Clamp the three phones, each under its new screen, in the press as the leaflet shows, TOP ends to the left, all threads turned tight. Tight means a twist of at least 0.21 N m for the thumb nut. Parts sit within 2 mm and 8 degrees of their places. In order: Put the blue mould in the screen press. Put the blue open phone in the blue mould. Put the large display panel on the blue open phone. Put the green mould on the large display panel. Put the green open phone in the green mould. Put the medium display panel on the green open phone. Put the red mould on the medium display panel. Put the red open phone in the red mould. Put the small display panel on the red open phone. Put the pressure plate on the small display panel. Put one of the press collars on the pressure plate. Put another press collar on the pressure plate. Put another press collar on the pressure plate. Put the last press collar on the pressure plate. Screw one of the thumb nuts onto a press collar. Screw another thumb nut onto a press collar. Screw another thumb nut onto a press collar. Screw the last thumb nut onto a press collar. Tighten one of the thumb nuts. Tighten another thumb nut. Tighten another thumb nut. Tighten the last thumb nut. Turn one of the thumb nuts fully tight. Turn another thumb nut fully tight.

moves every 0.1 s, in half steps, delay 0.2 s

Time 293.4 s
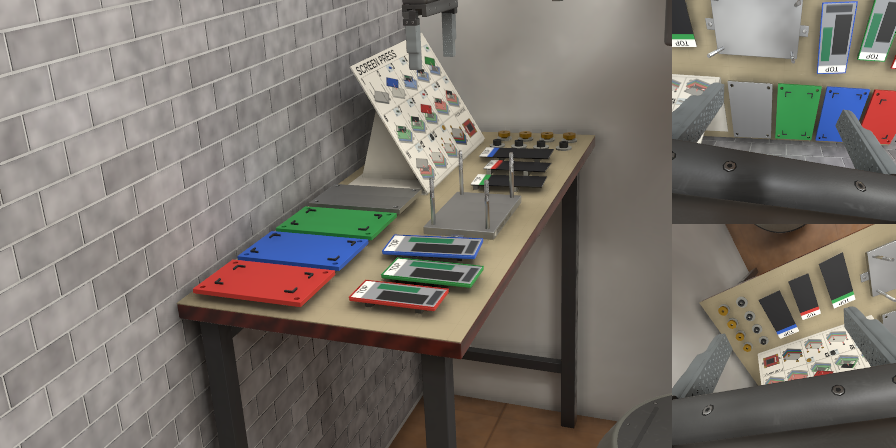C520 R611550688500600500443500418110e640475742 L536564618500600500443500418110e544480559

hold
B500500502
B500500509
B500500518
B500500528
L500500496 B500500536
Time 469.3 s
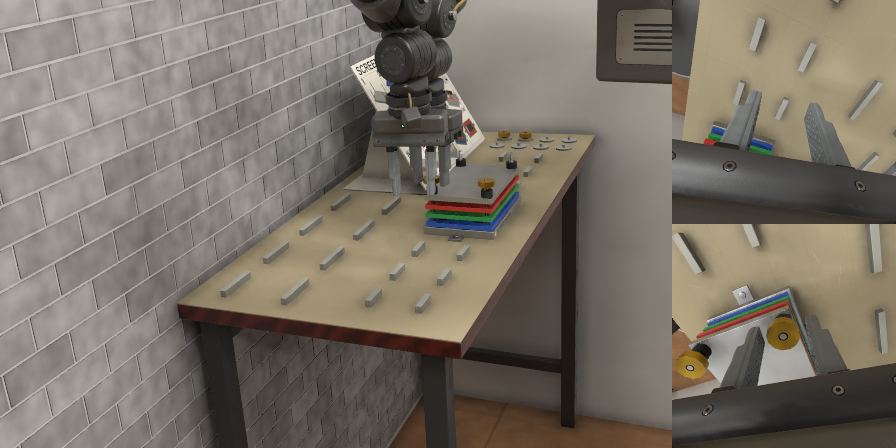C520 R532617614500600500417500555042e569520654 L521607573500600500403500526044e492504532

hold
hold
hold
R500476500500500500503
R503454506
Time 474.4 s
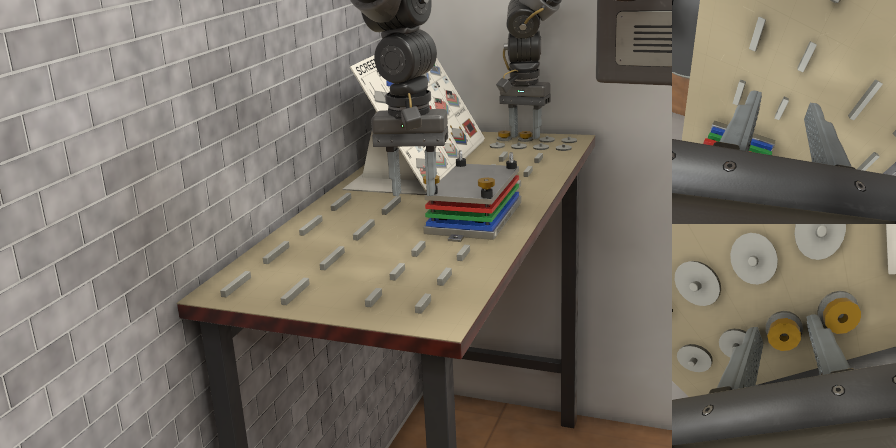C520 R603638755500600500416500555045e637530717 L521607573500600500403500526044e492504532

hold
hold
hold
R500498500500500500495
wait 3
R499476497
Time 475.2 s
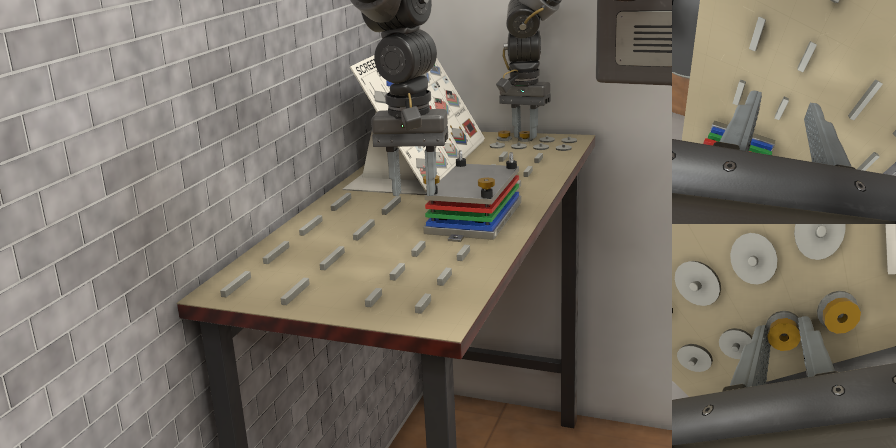C520 R603638755500600500416500555029e637530717 L521607573500600500403500526044e492504532

R496448491
R485420467
R472406442
R460398420
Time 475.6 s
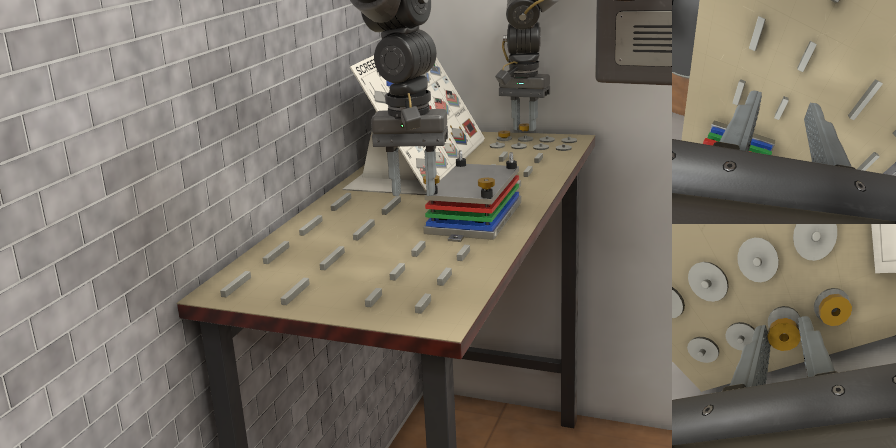C520 R602631753500600500416500555029e639526718 L521607574500600500403500526044e492504532

R455404409e507430499
R449424399e491444495
R442444386e469460490
R439470380
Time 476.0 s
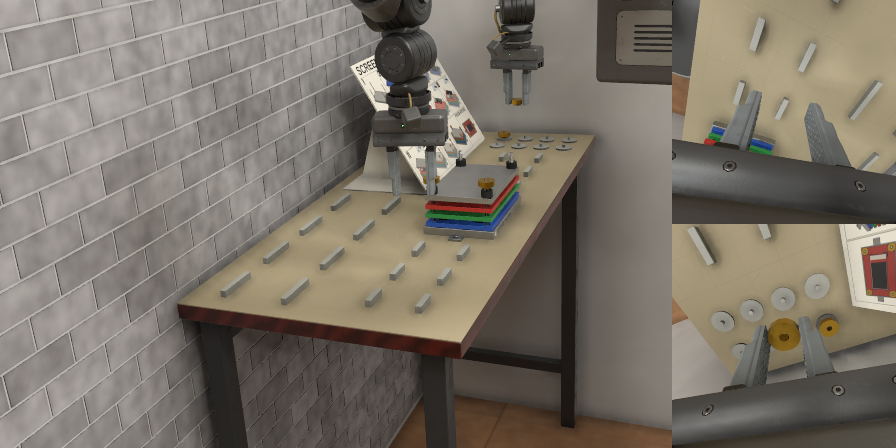C520 R594612737499600501416499555029e644512720 L521607573500600500403500526044e492504532

R437486374
R436498372
R435502373
R434504373
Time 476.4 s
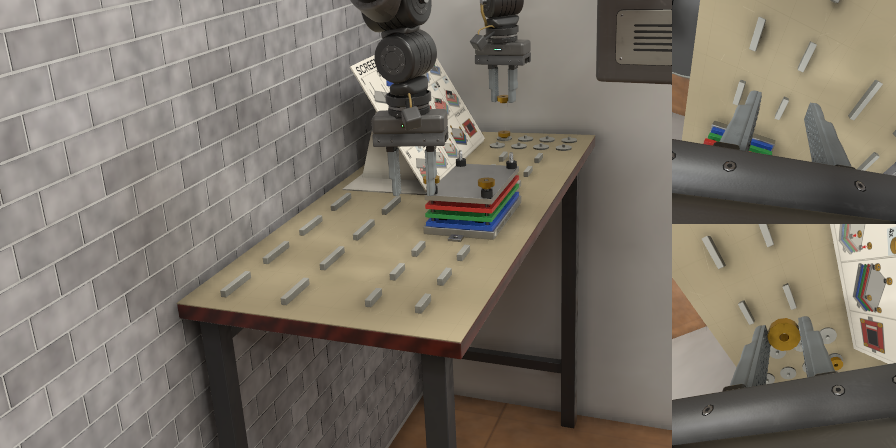C520 R581606712500600500416500555029e636506717 L521607573500600500403500526044e492504532

R437504374
R437504374500500500500e399504447
R439506375
R439506380
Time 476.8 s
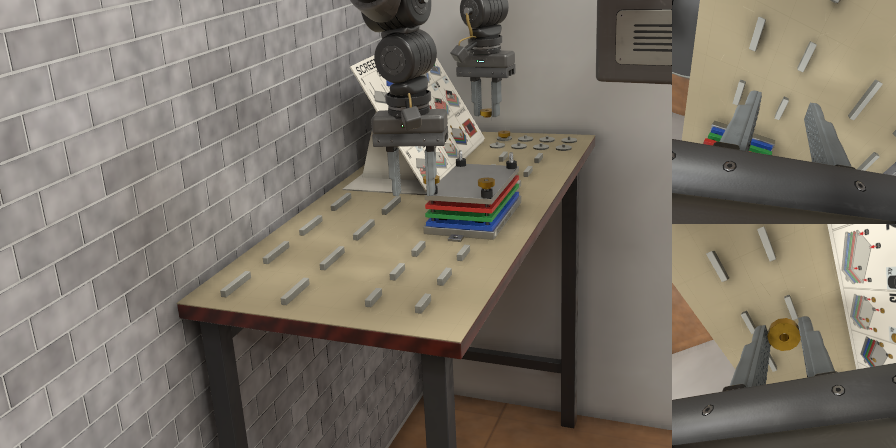C520 R568607686500600500416500555029e618508711 L521607573500600500403500526044e492504532

R443508389
R455514413
R470518441
R486512470
